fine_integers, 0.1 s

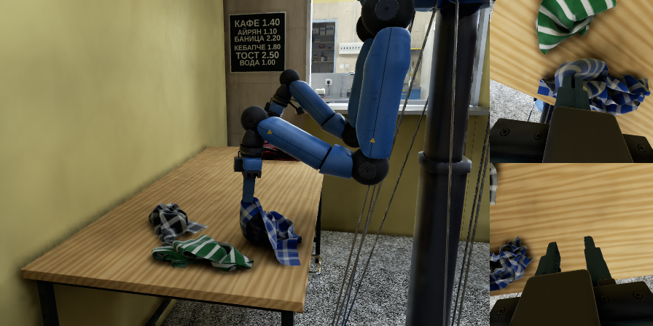R 453 -295 1089, 38 1 -93, 0 -100 0, 36. L 422 180 987, 10 0 -99, 35 -94 3, 3. Base. Camera 169 1222 1359, 23 -94 -25, -97 -24 -2
45313,-29460,108925,-30775,-58,-6044,3560,42219,18015,98716,30707,5533,1539,284,0,0,0

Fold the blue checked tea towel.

45230,-29461,110795,-30775,-58,-6050,3560,42233,18013,100527,30713,5521,1525,0,-1,-16,1
